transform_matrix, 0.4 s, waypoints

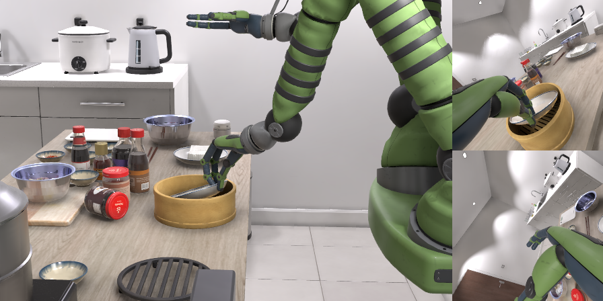R 583 -243 464, 90 43 9, 44 -89 -14, 118, tips 15 -28 141, 23 110 144, 6 110 144. L 530 -77 93, 29 -20 -93, -77 52 -36, 0, tips 16 -36 146, 23 -51 143, 6 -52 143. Camera 443 1366 561, 5 -96 -26, -100 -5 0
right matrix: -0.017 0.439 0.898 0.583 -0.165 -0.887 0.431 -0.243 0.986 -0.140 0.088 0.464; gripper: 0.118; thumb: 0.015 -0.028 0.141; index: 0.023 0.110 0.144; middle: 0.006 0.110 0.144
left matrix: -0.560 -0.775 0.294 0.530 -0.829 0.523 -0.201 -0.077 0.002 -0.356 -0.935 0.093; gripper: 0.000; thumb: 0.016 -0.036 0.146; index: 0.023 -0.051 0.143; middle: 0.006 -0.052 0.143

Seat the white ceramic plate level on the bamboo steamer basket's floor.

right matrix: -0.019 0.439 0.898 0.583 -0.164 -0.887 0.431 -0.242 0.986 -0.139 0.088 0.464
left matrix: -0.560 -0.776 0.292 0.529 -0.829 0.523 -0.199 -0.079 0.001 -0.353 -0.936 0.083; thumb: 0.021 -0.062 0.142; index: 0.020 -0.036 0.136; middle: 0.005 -0.040 0.137
